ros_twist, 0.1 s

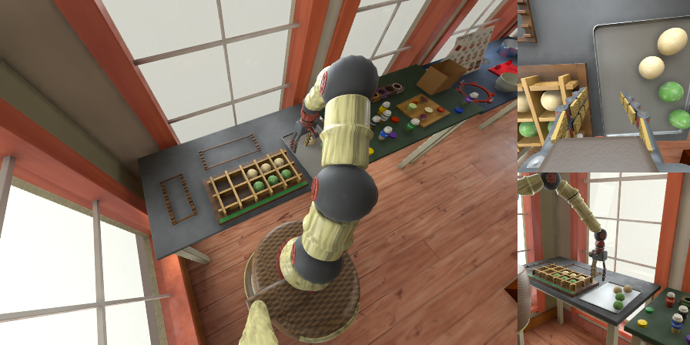R 548 -300 897, -1 1 -100, 4 -100 -1, 68. Base. Camera 39 161 1730, 46 -20 -87, -39 -92 0

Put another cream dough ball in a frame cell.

twist: {linear: {x: 0.088, y: -0.229, z: 0.005}, angular: {x: 0.00, y: 0.00, z: 0.00}}
gripper: {position: 0.068}
cmd_vel: {linear: {x: 0.000, y: 0.000}, angular: {z: 0.00}}
